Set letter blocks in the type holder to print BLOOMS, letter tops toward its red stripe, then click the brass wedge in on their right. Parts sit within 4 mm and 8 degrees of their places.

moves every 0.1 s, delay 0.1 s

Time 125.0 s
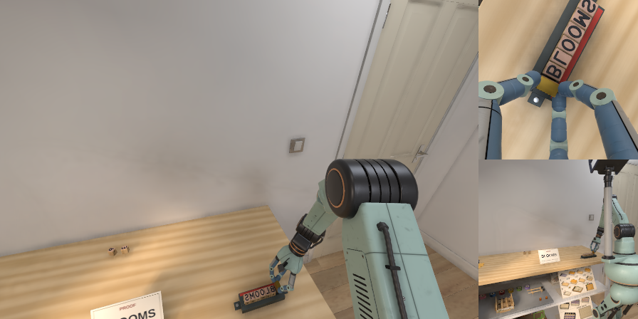C527 R534676343460590481471507595016t500469648i506505645m493505646e553544311

R500509500
R500506500
Rt500509498i496496497
Rt500511497m505496497
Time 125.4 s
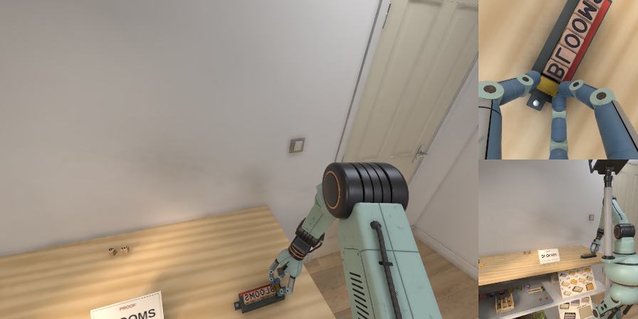C527 R534680343460590481471507596016t500469648i506505645m493505646e553547313

hold
R500500500t500512497i495495497
Rm504495497
hold
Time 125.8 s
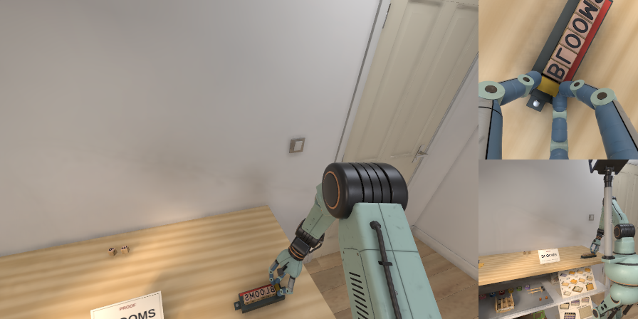C527 R534680342460590481471507596016t500470648i506506646m493506646e553547314

Rt500493500i503502500m497502500
Rt500494500
Rt500495499m497502500
Rt500495499i504501500m497501500
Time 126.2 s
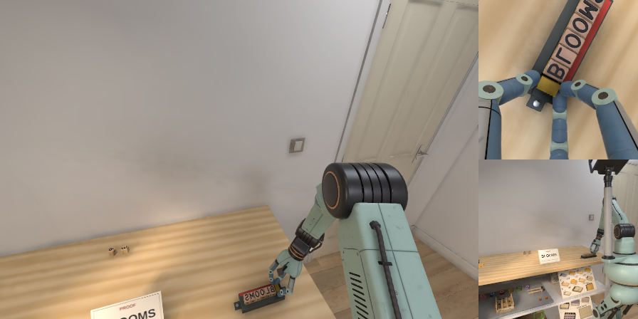C527 R534680342460590481471507596022t500465648i508507646m491508646e553547314

Rt500494499m498500500
Rt500493500i503500501
Rt500495500i501499501m499499501
hold
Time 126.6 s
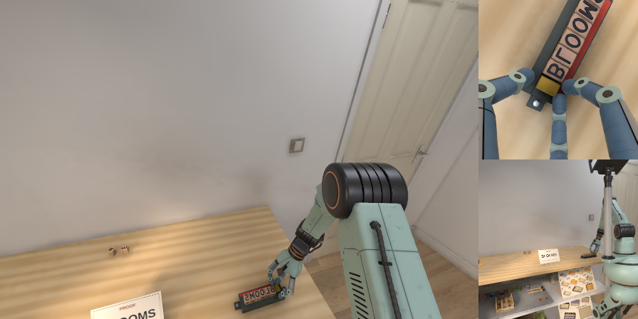C527 R534680342460590481471507596030t500458647i512508646m489508646e553547314

hold
Rm500499500
hold
hold
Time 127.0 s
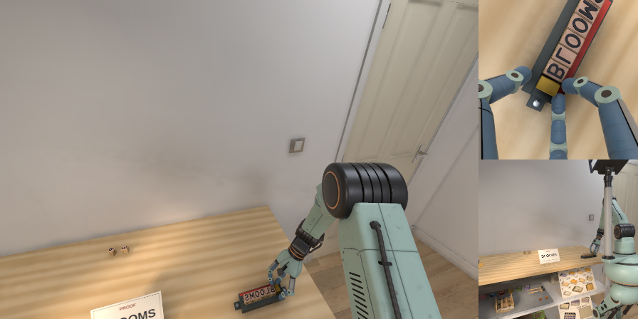C527 R534680342460590481471507596031t500456647i511507647m488507647e553547314

R500498500
R500494501501500498500
R498488503504500490500
R496485506508500481500
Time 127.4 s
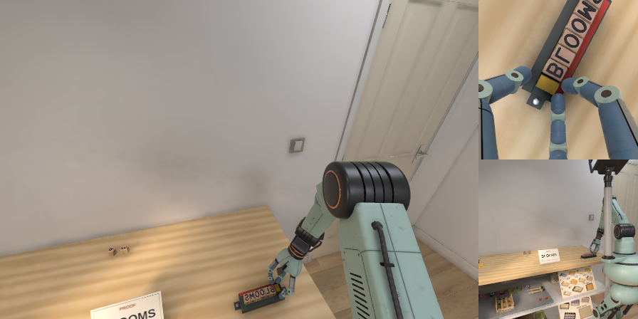C527 R534678343465592484472506596031t500456647i511507647m488507647e551544311

R493488510511500475500
R492494514511500474500
R493500514509500481500
R496504512505500490500
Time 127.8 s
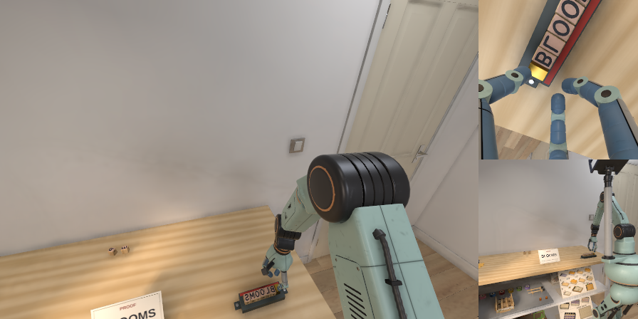C527 R532675349497600498473501596031t500456647i511507647m488507647e540538304

R498507507
R499508503
R500507501
R500506500
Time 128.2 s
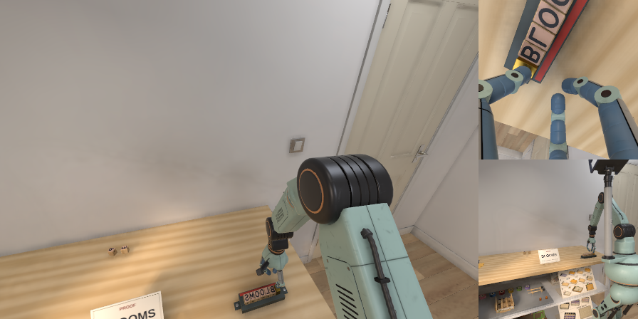C527 R532677351500600499473501596031t500456647i511507647m488507647e539540306

R500507500t500501500
R500507500t500501500
Rt500501500
Rt500502500
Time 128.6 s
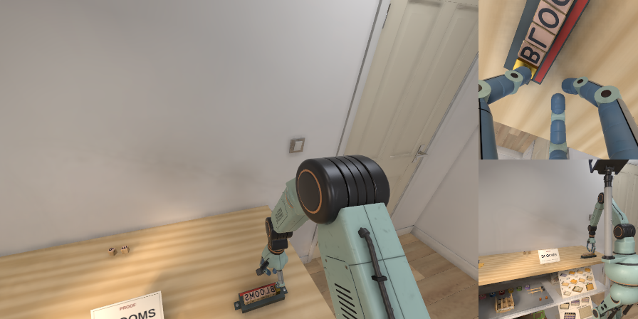C527 R532678351501600498473502596030t500457646i511507647m488507647e538541307

Rt500501500
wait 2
R500500500503500500500t500504501i524513500m477514499
R500494499505500501500t500499502i528516500m473516500
R501480496510500502500
R502466492516499503500t500497500
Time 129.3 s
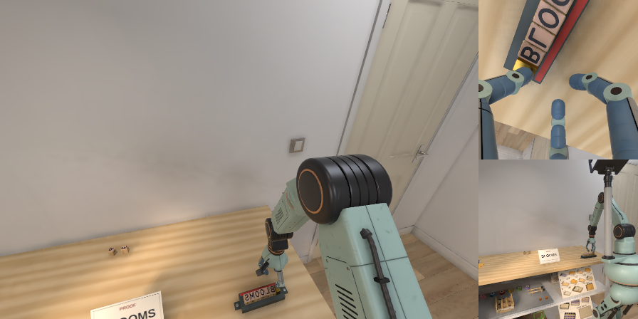C527 R532676350500600503473498596060t500458647i531518647m469518647e539537302

R502457488522499504500t500498499
R501456486524500505500
R502464487518500503500t500499500
R502473490510500501500
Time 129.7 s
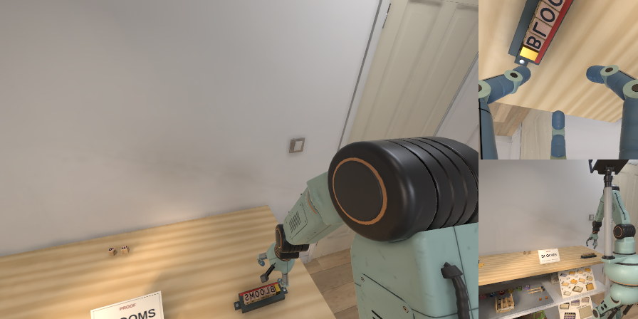C527 R532658346494594533473466590074t500455646i539523647m461522647e543522281

R501478493506500501500
R501482495504500501500
R501488496502500501500
R501494497
